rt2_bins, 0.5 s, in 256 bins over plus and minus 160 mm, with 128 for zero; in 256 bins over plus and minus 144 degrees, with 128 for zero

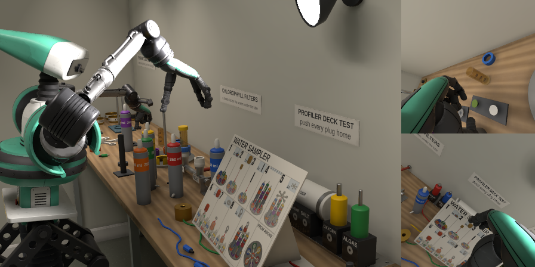R 354 -296 387, 0 0 -100, 100 0 0, 96, tips 15 -12 123, 21 106 124, 4 106 125, -13 107 122, -28 104 102. L 535 694 108, -10 17 -98, -81 -59 -2, 21, tips 16 -22 107, 17 -72 108, 6 -44 74, -10 -40 66, -21 -39 60. Base. Camera -139 -1523 623, 39 89 -23, 91 -41 -4

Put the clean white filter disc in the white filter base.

0 128 128 128 128 128 128 0 128 128 128 128 128 128 128 128 128 128 128 128 128 128 128 128 129 81 129 128 138 199 128 128 128 128 128 128 128 128 128 128 128 128 128 128 128 128 128 128
